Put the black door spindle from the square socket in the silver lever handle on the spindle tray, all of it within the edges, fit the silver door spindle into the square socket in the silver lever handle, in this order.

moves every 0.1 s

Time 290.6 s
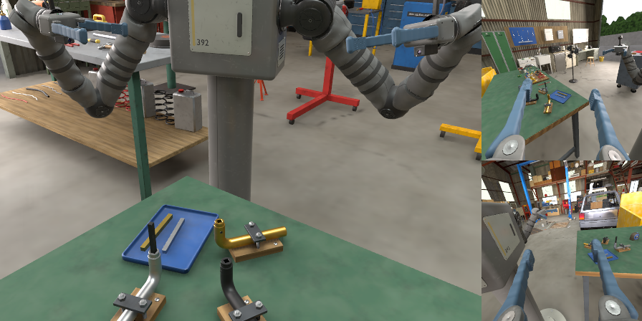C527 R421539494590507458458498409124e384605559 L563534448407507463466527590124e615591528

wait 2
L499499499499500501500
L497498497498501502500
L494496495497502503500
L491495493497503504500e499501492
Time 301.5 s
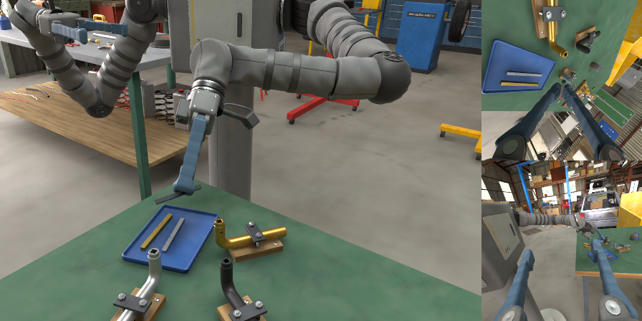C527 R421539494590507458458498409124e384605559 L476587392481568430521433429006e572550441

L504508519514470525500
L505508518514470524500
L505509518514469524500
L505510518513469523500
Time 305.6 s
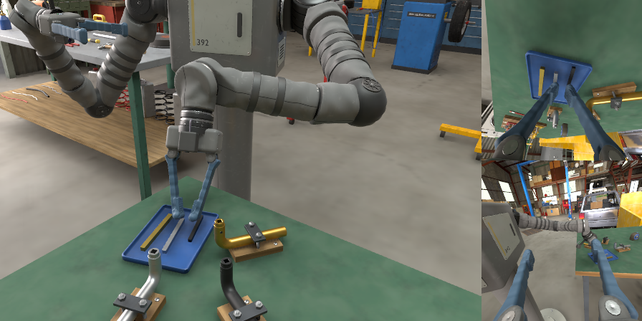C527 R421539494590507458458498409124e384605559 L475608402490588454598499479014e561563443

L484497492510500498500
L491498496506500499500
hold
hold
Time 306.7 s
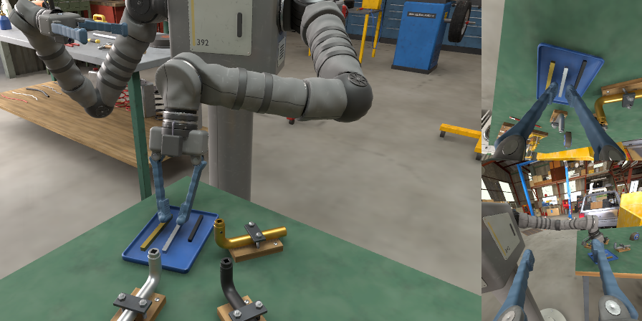C527 R421539494590507458458498409124e384605559 L470608399493593465598500479017e555560441

L501514497
L500514498
L500513499
L500510500
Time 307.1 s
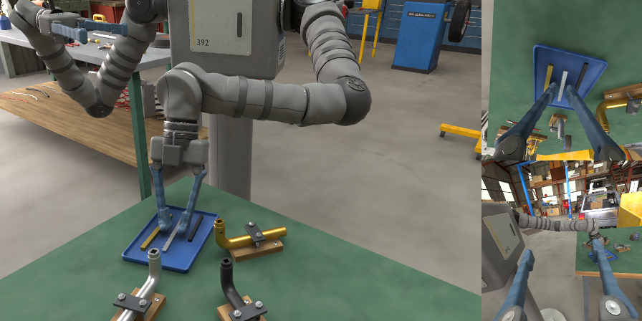C527 R421539494590507458458498409124e384605559 L470612398493593465598500479017e555563442

L500506500
L500503500
L500502500
hold
L500502500500499500492
L500502500500499500492
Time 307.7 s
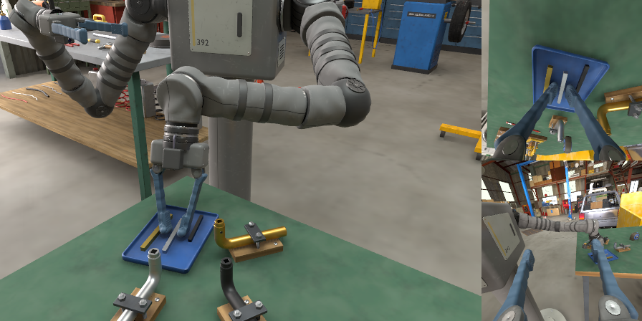C527 R421539494590507458458498409124e384605559 L470614398493593465598500479017e555563442

L500502500500500500492
hold
hold
L501501500500500500492
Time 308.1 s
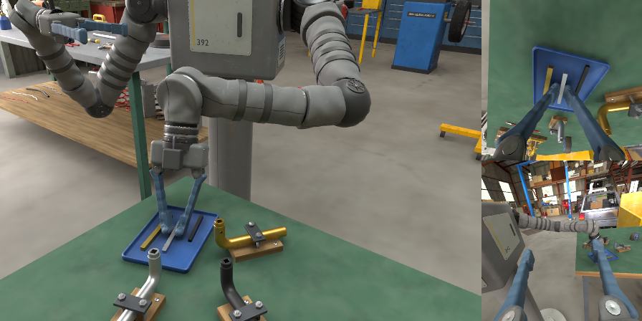C527 R421539494590507458458498409124e384605559 L470614398492593465598500479008e555563443

hold
hold
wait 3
L500501500
L500498500
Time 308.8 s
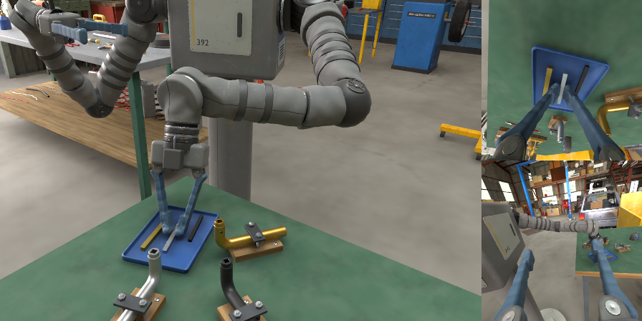C527 R421539494590507458458498409124e384605559 L470614398492593465598500479007e555564443

L500494500
L500487500
L500479500
L500477500
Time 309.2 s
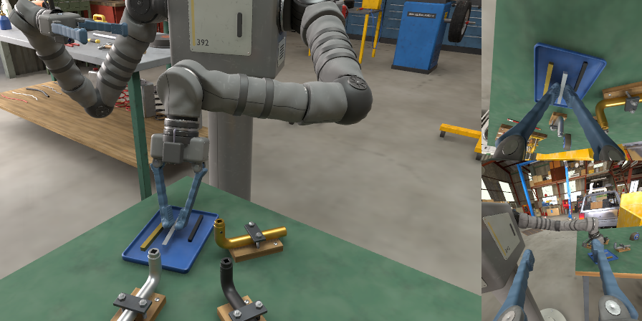C527 R421539494590507458458498409124e384605559 L470610398492593465598500479007e555562442

L500481500
L499488500
hold
hold
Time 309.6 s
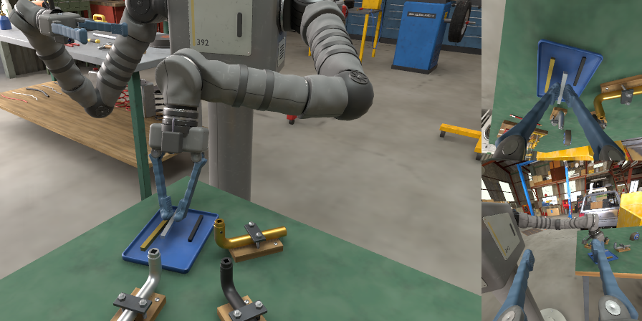C527 R421539494590507458458498409124e384605559 L470606399492593465598500479007e555559441

hold
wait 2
L500491499498504499500
L500480497496509497500
L500466495493517494500
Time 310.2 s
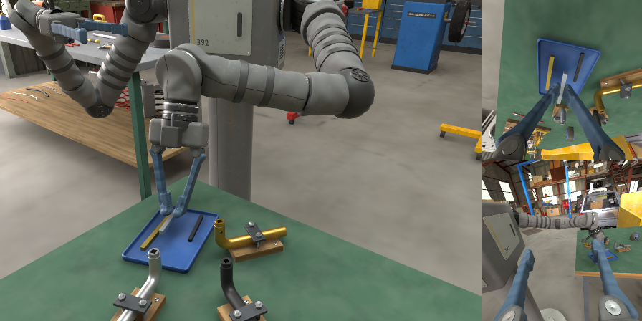C527 R421539494590507458458498409124e384605559 L470602398492592463596498473007e555558440

L500459493491525491500
L500461491489530488500
L500469489488533487500
L500478487487534486500
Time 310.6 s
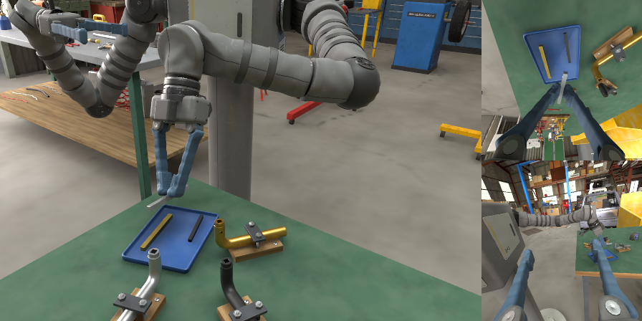C527 R421539494590507458458498409124e384605559 L470591396490589456584484448007e556552439

L501484486486535485500
L500488486485535484500
L500490487484534482500
L500490487484533481500
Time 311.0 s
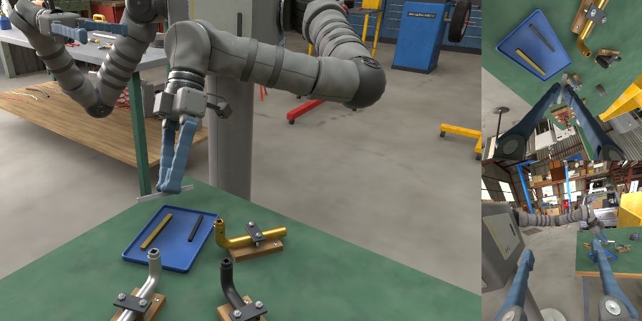C527 R421539494590507458458498409124e384605559 L470586391486582445549458424007e559552439

L500490487484533481500
L501490487484532480500
L500491487483531479500
L500492487483530478500
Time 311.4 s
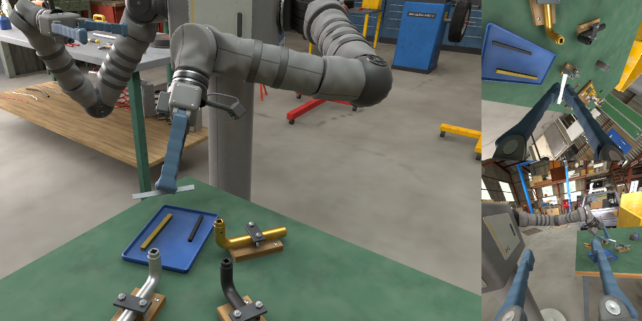C527 R421539494590507458458498409124e384605559 L470583386482575436508436423007e562551439

L500492487483530478500
L501492487483529477500
L500492487482528476500
L500493487482527475500
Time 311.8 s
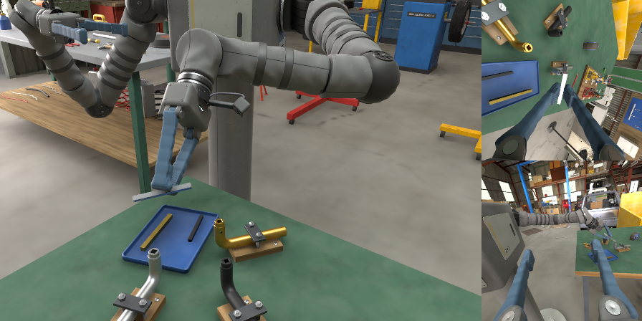C527 R421539494590507458458498409124e384605559 L470581382479568429472427438007e565549439

L500493487481527474500
L501493487481526474500
L501494488481525473500
L501493487481523472500
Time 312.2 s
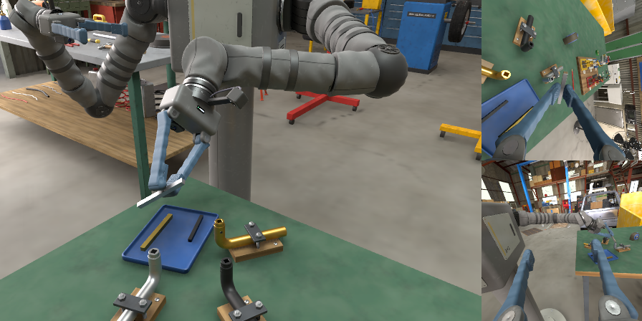C527 R421539494590507458458498409124e384605559 L470578378476557422432432472007e569546439

L500494488481522472500
L500494487480521471500
L500494487480521471500
L500495487480520470500
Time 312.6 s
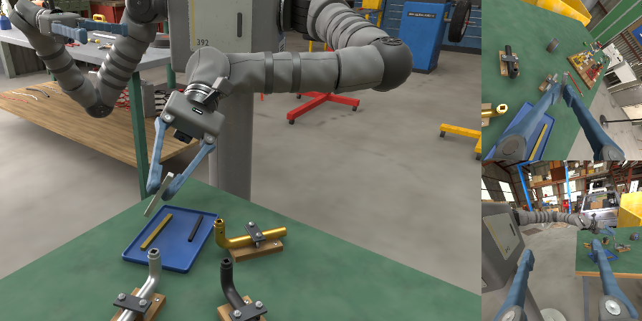C527 R421539494590507458458498409124e384605559 L470577373473547416410456504007e570542439

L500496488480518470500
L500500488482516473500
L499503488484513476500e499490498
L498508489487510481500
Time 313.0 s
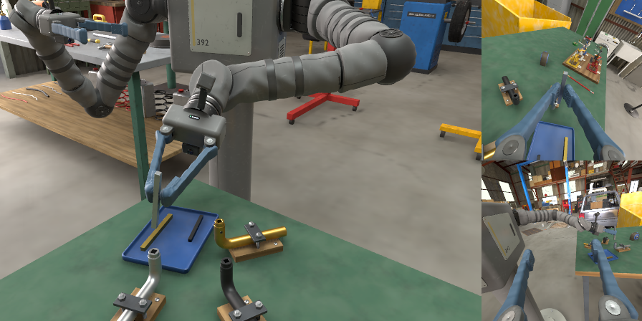C527 R421539494590507458458498409124e384605559 L470577369471538412404488526007e571539438

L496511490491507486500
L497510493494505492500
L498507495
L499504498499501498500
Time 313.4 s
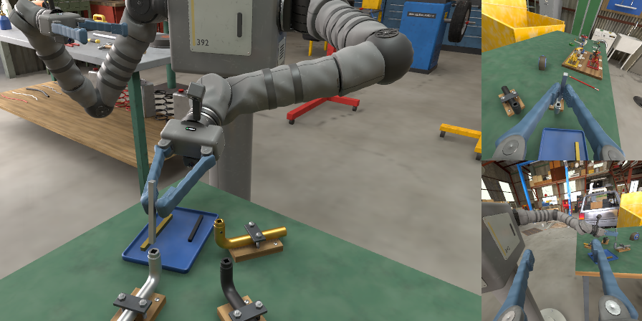C527 R421539494590507458458498409124e384605559 L469580367469534411405499532007e569539438

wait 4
L500500500
hold
hold
hold
L500500500501501499500
L500500500504501499500
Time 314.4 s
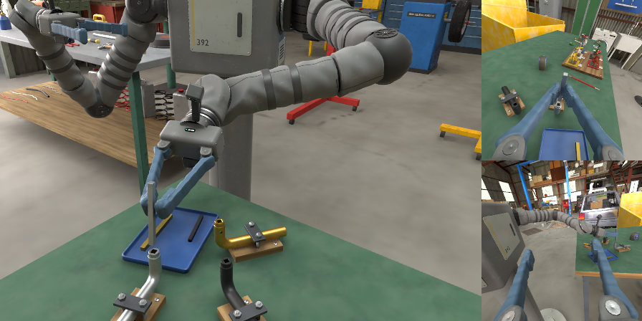C527 R421539494590507458458498409124e384605559 L469580367470535411405500532007e569539438

L500499500507500497500
L500499501509500497500
L500499501508500497500
hold
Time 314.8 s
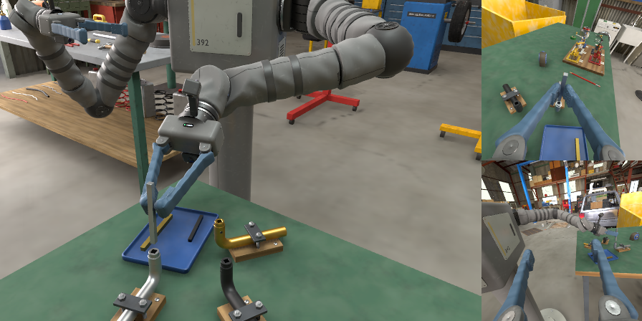C527 R421539494590507458458498409124e384605559 L469580367471543414405500532007e568535437

L500500501503500499500
hold
hold
hold
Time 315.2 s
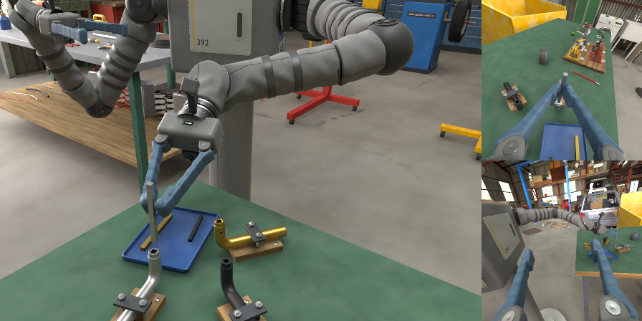C527 R421539494590507458458498409124e384605559 L469580367471545416405500532007e568534437

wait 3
L499501500
L499503499
L499505499
L499506499501500499500
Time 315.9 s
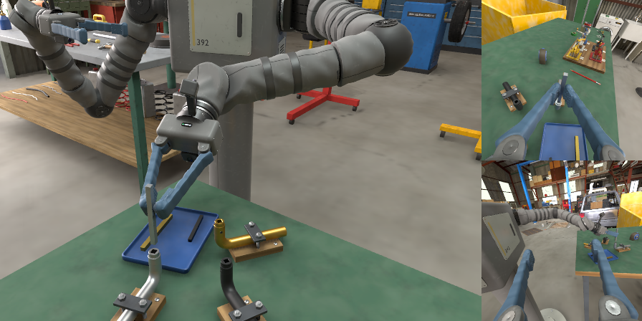C527 R421539494590507458458498409124e384605559 L468581367471545416405500532007e568534437

L499507499
L499506499
L500506499
L500505499
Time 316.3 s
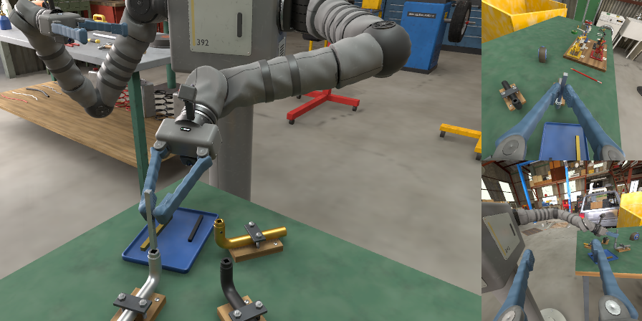C527 R421539494590507458458498409124e384605559 L468583367472546416405501532007e567535437

L499506499
L499506499
L500507500
L500507500
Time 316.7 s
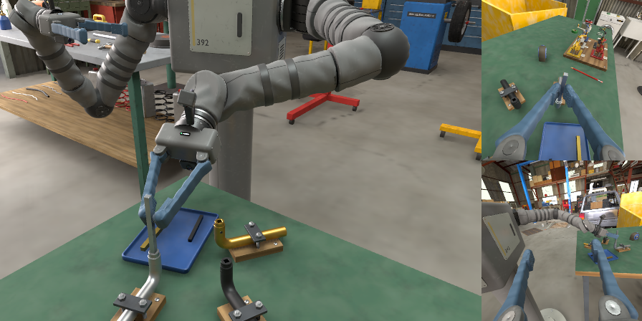C527 R421539494590507458458498409124e384605559 L468585366472546416405501532007e567536437

L500507500
L500507500
L500507500
L500507500
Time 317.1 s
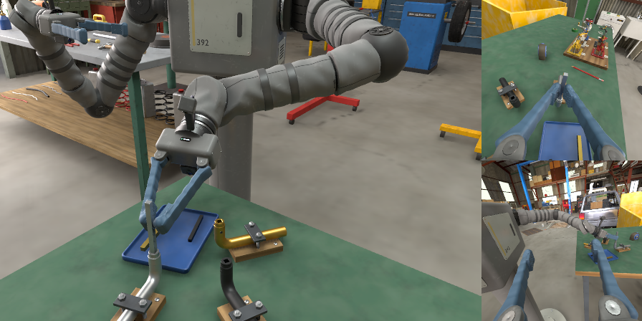C527 R421539494590507458458498409124e384605559 L468587366472546416405501532007e566538437

L500507500
L500507500
L500508500
L500508500
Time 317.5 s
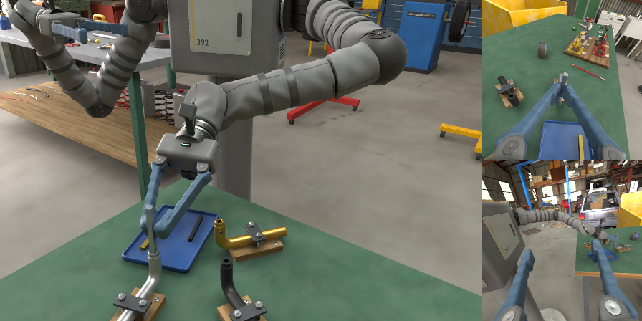C527 R421539494590507458458498409124e384605559 L468590366472546416405501532007e566539437

L500507500
L500506500
L500505500
hold
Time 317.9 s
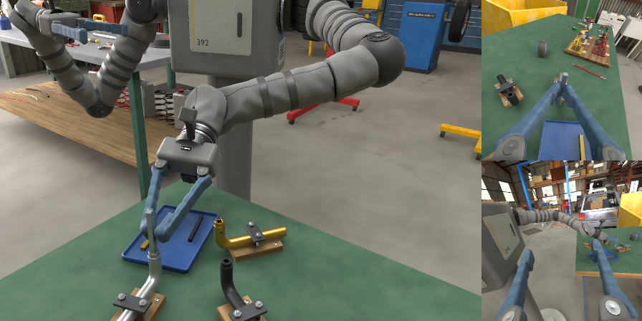C527 R421539494590507458458497409124e384605559 L468591366472546416405501532007e566540437

L500500500
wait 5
L500500500500500500527
hold
hold
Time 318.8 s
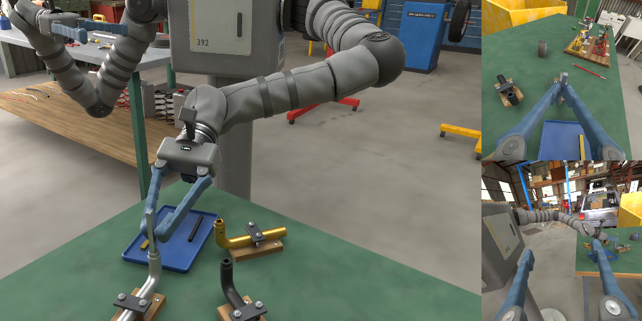C527 R421539494590507458458498409124e384605559 L468591366472546416405501532007e566540437

hold
hold
hold
hold
L501499503
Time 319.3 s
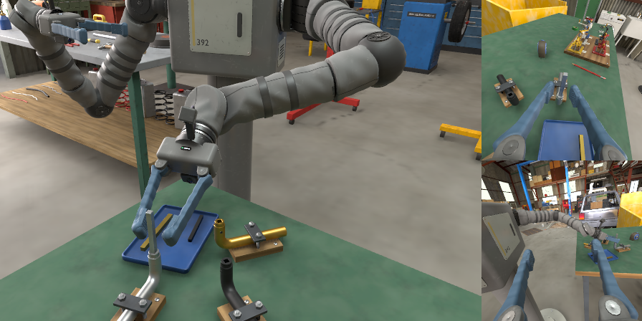C527 R421539494590507458458498409124e384605559 L468591366472546416405501532034e566540437

L503497508
L506491517
L509484525500500500509
L510474532
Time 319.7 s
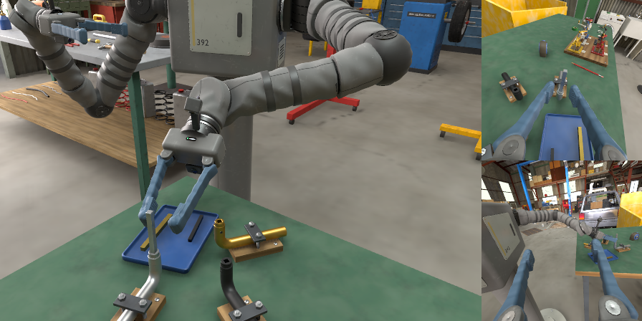C527 R421539494590507458458498409124e384605559 L470588372471546416405501533034e569539438

L511464535500500500515
L511458535
L511458532500499500507
L509464525
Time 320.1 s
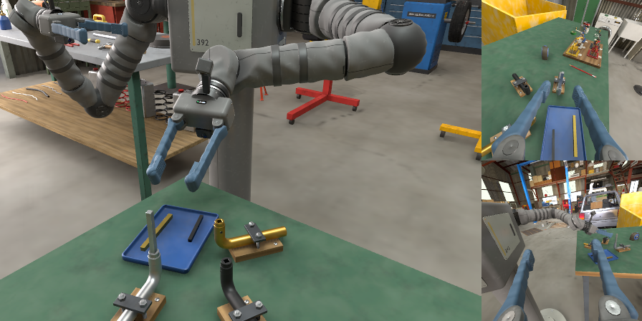C527 R421539494590507458458498409124e384605559 L474575383471546416405500532050e575534439

L506475517
L503486509
hold
L500498502
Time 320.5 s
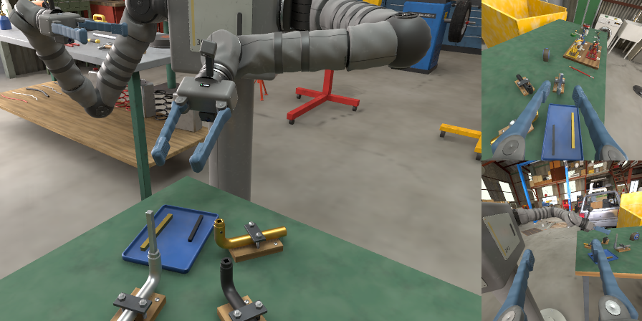C527 R421539494590507458458498409124e384605559 L475570386472546416405500532050e576531439

hold
hold
hold
hold
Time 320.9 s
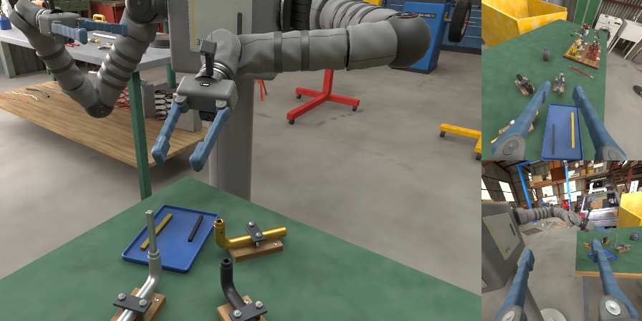C527 R421539494590507458458498409124e384605559 L475570387472546416405500532050e576531439

hold
hold
hold
hold
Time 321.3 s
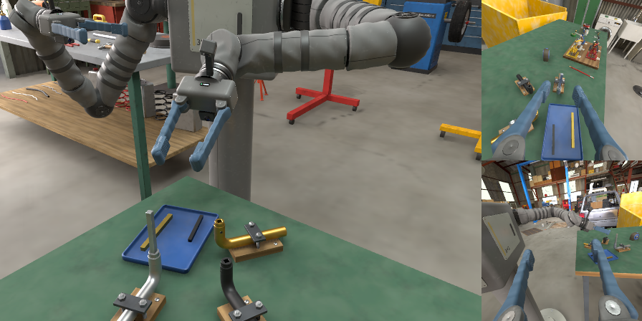C527 R421539494590507458458498409124e384605559 L475570387472546416405500532050e576531439

done
